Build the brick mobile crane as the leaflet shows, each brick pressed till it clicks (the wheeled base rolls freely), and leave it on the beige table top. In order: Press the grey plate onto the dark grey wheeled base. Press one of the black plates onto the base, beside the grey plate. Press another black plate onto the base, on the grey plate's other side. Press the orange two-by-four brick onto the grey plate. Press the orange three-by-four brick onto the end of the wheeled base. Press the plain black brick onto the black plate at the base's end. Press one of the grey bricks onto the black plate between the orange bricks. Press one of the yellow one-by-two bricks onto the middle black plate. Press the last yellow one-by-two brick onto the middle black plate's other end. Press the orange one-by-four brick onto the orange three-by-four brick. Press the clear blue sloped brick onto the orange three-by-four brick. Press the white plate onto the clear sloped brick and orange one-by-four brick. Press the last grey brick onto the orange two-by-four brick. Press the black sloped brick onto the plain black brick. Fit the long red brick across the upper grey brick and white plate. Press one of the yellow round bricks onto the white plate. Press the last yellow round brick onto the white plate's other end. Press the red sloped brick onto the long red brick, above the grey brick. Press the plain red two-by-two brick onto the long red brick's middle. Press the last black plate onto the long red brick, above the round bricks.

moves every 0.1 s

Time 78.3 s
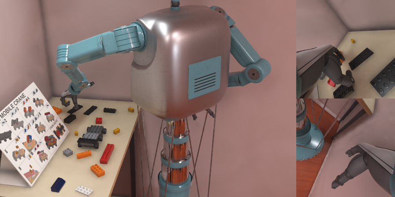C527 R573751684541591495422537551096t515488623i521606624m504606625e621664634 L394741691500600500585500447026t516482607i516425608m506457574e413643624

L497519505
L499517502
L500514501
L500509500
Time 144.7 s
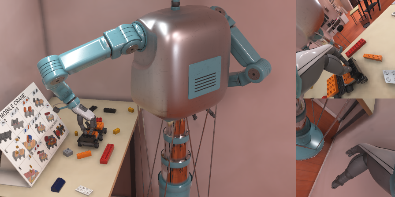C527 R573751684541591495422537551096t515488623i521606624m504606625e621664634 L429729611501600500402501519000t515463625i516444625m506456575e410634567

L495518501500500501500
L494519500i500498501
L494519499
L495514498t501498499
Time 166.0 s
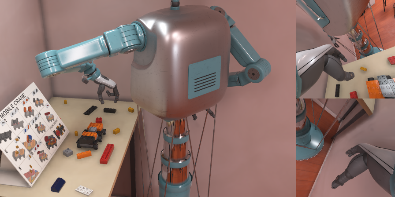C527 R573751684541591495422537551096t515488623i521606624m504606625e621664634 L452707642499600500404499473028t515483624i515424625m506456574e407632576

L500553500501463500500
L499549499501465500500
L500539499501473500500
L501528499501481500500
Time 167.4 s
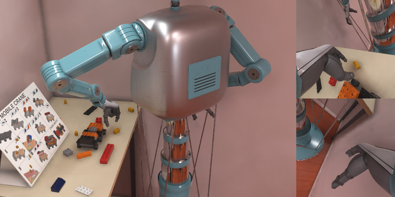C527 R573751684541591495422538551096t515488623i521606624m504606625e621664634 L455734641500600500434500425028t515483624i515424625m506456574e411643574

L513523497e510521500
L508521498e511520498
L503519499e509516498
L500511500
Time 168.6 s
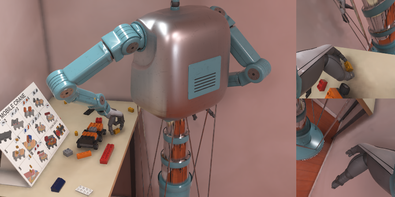C527 R573751684541591495422538551096t515488623i521606624m504606625e621664634 L459744641500600500434500425025t515481624i515425625m506456574e415652574

Lt500495500i500505500
Lt500496500i500504500
Lt500497500i500504500
Lt500497500i500504500
Lt500497500i500504500
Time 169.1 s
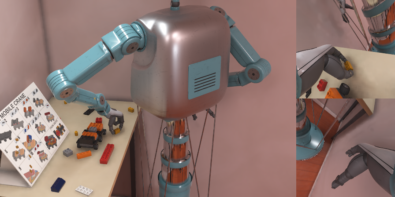C527 R573751684541591495422537551096t515488623i521606624m504606625e621664634 L459744641500600500434500425018t515476624i515430625m506456574e415652574

Lt500496500i500504500
Lt500498500i500502500
Lt501492498i501509498m500500498
Lt501485496i502515496m500500497
Lt501483495i502517495
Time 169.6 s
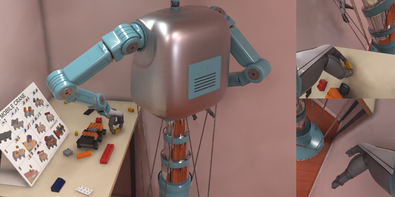C527 R573751684541591495422537551096t515488623i521606624m504606625e621664634 L459744641500600500434500425015t515474624i516432625m506456572e415652574

L500494501t501482495i502518494m500500497
L500483503m500500497
L501470510m500500497
L502459521m500500497
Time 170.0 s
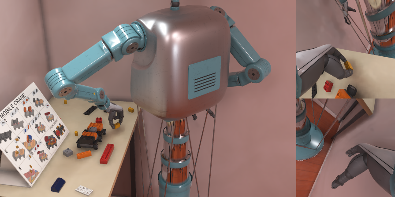C527 R573751684541591495422537551096t515488623i521606624m504606625e621664634 L459737642500600500434500425014t515474624i515433625m506456568e414649573

L502453530500499500500
L503451535i503517495m500500497e492493517
L504450537500499499500e492494523
L504450538m500500497e492495526
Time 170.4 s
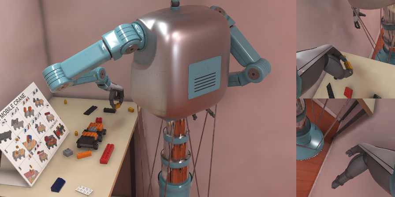C527 R573751684541591495422538551096t515488623i521606624m504606625e621664634 L460714658500600500435500424014t515474624i516433625m506456565e411646579

L498452535500497500500
L487454531500492500500
L475465520500487500500e501502497
L465483505500482500500e512517476
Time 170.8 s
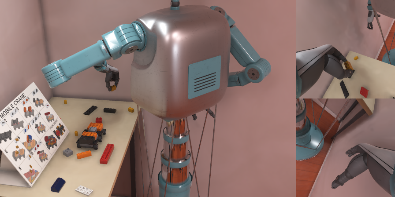C527 R573751684541591495422538551096t515488623i521606624m504606625e621664634 L454698668500600500443500418014t515474624i516433625m506456563e409645585

L459497493500479500500e520526463
L453505485500477500500e525524458
L450512478500476500500e528519455
L456522468500482501500e530514453
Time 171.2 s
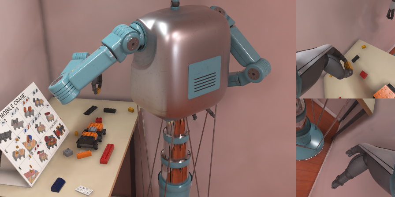C527 R573751684541591495422537551096t515488623i521606624m504606625e621664634 L434700661501600500475501403014t515474624i516433625m506456563e419654569

L469531459500491501500e531508454
L478537453e525495456
L482540452499499501500e517483461
L484539454499499501500e512480469
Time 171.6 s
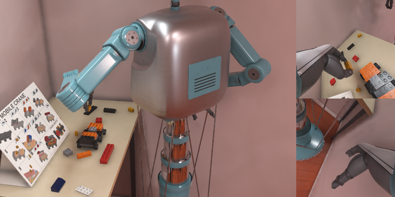C527 R573751684541591495422537551096t515488623i521606624m504606625e621664634 L426715641500600500480500402014t515474624i516433625m506456563e430653551

L486537457500499501500e511484476
L489533467e509492485
L493528479e506500494
L497518490
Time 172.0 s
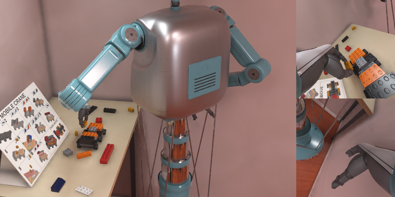C527 R573751684541591495422537551096t515488623i521606624m504606625e621664634 L422728629500600501481501402014t515474624i516433625m506456563e434649545

hold
hold
L500500500
hold
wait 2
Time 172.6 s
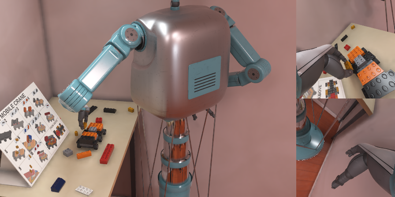C527 R573751684541591495422538551096t515488623i521606624m504606625e621664634 L422729629500600500481500402014t515474624i516433625m506456563e434649545

L499502499500498501500
L499505499500497501500
L499509500
L500511500
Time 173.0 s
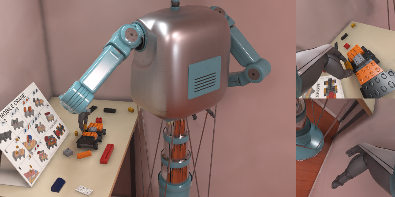C527 R573751684541591495422537551096t515488623i521606624m504606625e621664634 L422731629499600500483500401014t515474624i516433625m506456563e436651545

L500508501
L501504500
hold
Lt503482495m500499499
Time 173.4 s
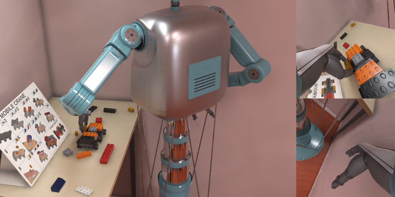C527 R573751684541591495422537551096t515488623i521606624m504606625e621664634 L422733629499600500483500401014t515474624i516433625m506456563e436652545

L500500501
hold
hold
L501500500
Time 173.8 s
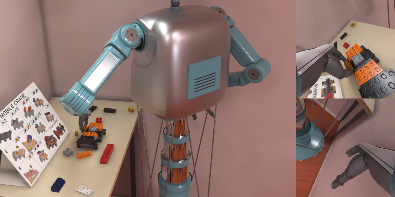C527 R573751684541591495422537551096t515488623i521606624m504606625e621664634 L422733629499600500483500401015t516474624i516433625m506455562e436653545

hold
hold
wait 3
L499500500500501500500
L499500500500503500500
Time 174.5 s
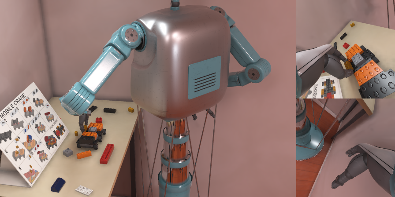C527 R573751684541591495422537551096t515488623i521606624m504606625e621664634 L422733629499600500482500402015t516474624i516433625m506455562e436653545

hold
L500501500
L501502500
hold
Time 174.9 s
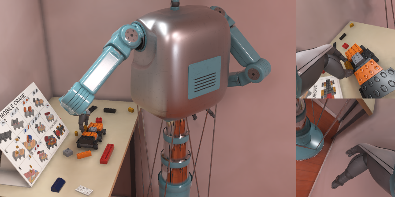C527 R573751684541591495422537551096t515488623i521606624m504606625e621664634 L422733629499600500481500402015t516474624i516433625m506455562e436653546

L500501500
L499502500
L500505499
L500507498
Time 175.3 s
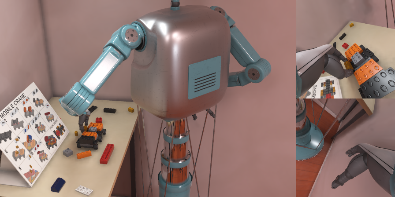C527 R573751684541591495422537551096t515488623i521606624m504606625e621664634 L422734629499600500481500402015t516474624i516433625m506455562e436653546

hold
L500504499
L500503500
L500502500
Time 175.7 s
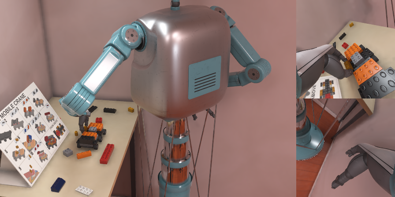C527 R573751684541591495422537551096t515488623i521606624m504606625e621664634 L422734629499600500481500402015t516473624i516433625m506455562e436653546

L500501500
Lt501482495
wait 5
L499501500t500491498i501509498
L499500500501500500500t501500500i500501500
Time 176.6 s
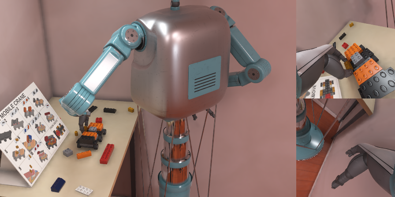C527 R573751684541591495422537551096t515488623i521606624m504606625e621664634 L422734629499600500481500402015t516474624i516432625m506455562e436653546

Lt500501500i500499500
L499500500t500502500i500499500
L500498501t500502500i500498500
L500495501t500502500i500498500
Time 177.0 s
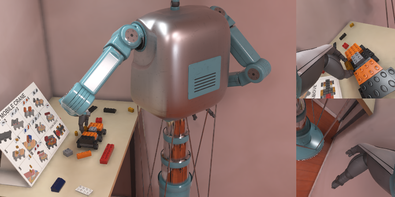C527 R573751684541591495422538551096t515488623i521606624m504606625e621664634 L422734629499600501481501402019t516477624i516430625m506455562e436653546

L500490500t500505500i500495500m500501504
L500487499t499504500m500502507
L500486500m500501508
L500487500m500501507
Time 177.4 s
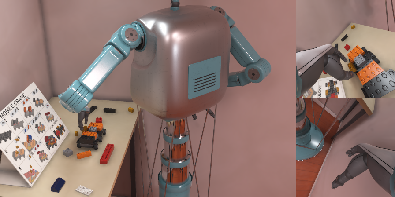C527 R573751684541591495422537551096t515488623i521606624m504606625e621664634 L422728629499600501481501402024t515480624i516426625m506457570e435650545

L500492500m500500505
L500497500
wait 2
Lm500500501
Lt500495500i500504500
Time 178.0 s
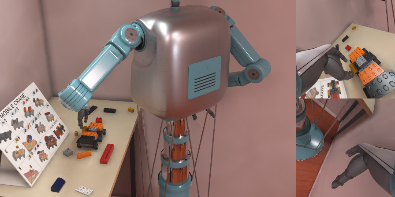C527 R573751684541591495422537551096t515488623i521606624m504606625e621664634 L422727629499600501481501402024t515481624i516425625m506457574e435649544

hold
Li500504500
Lt500496500i500504500
Lt500497500i500504500
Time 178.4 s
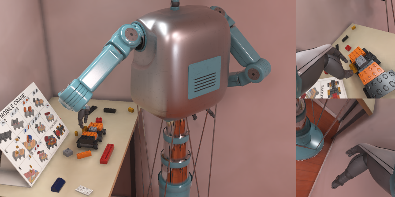C527 R573751684541591495422537551096t515488623i521606624m504606625e621664634 L422727629499600501481501402016t515475624i516430625m506457574e435649544

L501500500499500499500t499497500i499504500
Lt499496500i499505500
Lt500496500i500505500
Lt500496500i500505500
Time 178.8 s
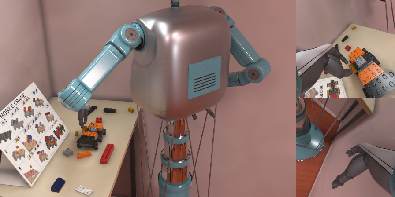C527 R573751684541591495422538551096t515488623i521606624m504606625e621664634 L422727629500600500481500402009t515471624i515436626m506457574e434649544

L500500499t500496500i500505500
Lt500496500i500505500
Lt500496500i501506500
L500501500t500496500
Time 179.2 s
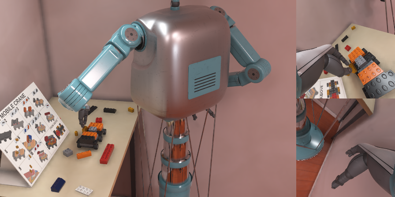C527 R573751684541591495422537551096t515488623i521606624m504606625e621664634 L422727629500600500481500402003t515467624i516441626m506457574e434649544

L500504500t500496500
L500506500t500498499i500503499
L500507499t501491497i502510496m500500498
L500508499t500499500i500502500m500499500
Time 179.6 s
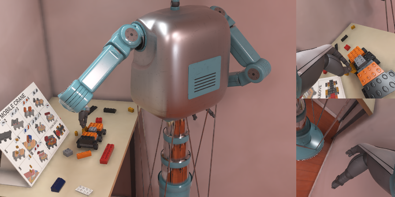C527 R573751684541591495422537551096t515488623i521606624m504606625e621664634 L422729629500600501481501402000t516460623i517448624m506457573e435650545

L500509498t500495499i500504499m500500499
L500509498t500498500i500504499m500500498
Lt500497500i501506498m500500497
L500507497t500497499i501507497m500500497
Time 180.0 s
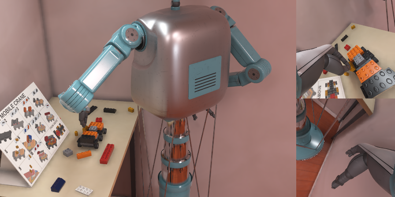C527 R573751684541591495422537551096t515488623i521606624m504606625e621664634 L422729629500600501481501402000t516457622i516447625m506457572e435650545

L500503498t500497499i501509497m500500497
L500498499t501495498i502510496m500500497
L500494500t500506503i500497501m500501503e496493499
L500492500t500504502
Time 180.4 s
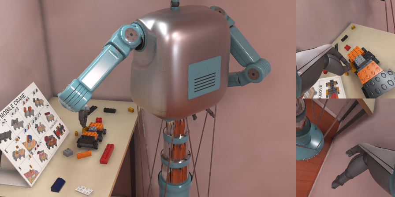C527 R573751684541591495422538551096t515488623i521606624m504606625e621664634 L422728629500600500481500402000t515460624i517447625m506457571e434649545

L501495500i499496501
Lm500499502
hold
Lm500499501
L500499500t500503500i500497500
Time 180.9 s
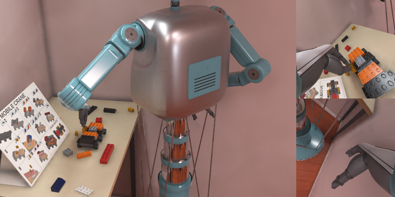C527 R573751684541591495422537551096t515488623i521606624m504606625e621664634 L422727629500600500481500402000t515462624i516444626m506456574e434648544

L500493500t500509500i499492500
L500488500500501500500t500514500i499487500
L502491503500508500500t500517500i499483500
L506497507500516500500t500514500i500486500
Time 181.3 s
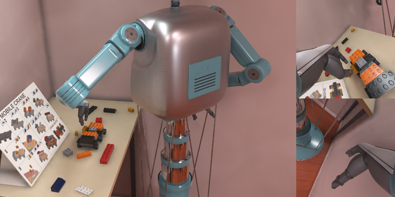C527 R573751684541591495422537551096t515488623i521606624m504606625e621664634 L423723630500600500473500404019t515477625i515429626m506456574e432646544

L509500511500526500500
L512501513500534500500
L514501515500538500500
L516502516500540499500
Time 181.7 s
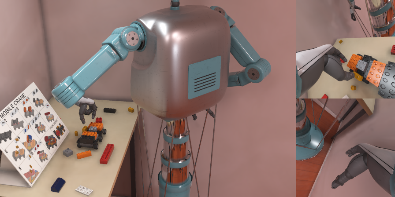C527 R573751684541591495422538551096t515488623i521606624m504606625e621664634 L428724635500600500432500427028t515483624i515423625m506456574e426650554

L516502516500541499500
L515502516500541500500
L515501516500541500500
L515501516500540500500
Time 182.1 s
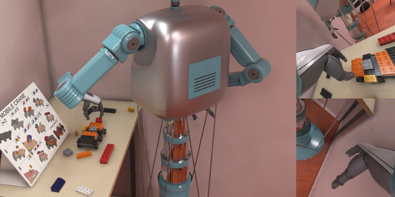C527 R573751684541591495422538551096t515488623i521606624m504606625e621664634 L434725642500600501402501478028t515483624i515423625m506456574e423660571

L515501516500540500500
L515502516500540501500
L515502516500541501500
L515501516500541500500
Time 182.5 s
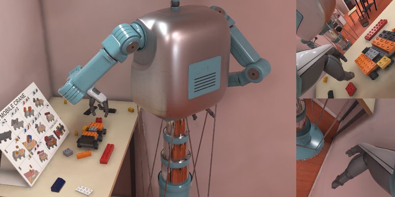C527 R573751684541591495422538551096t515488623i521606624m504606625e621664634 L440726649500600501407500536028t515483624i515423625m506456574e422666590

L515501517500540500500e497495548
L515502516500540501500e492485549
L515502516500540501500e493479550
L516502515500540500500e500481549
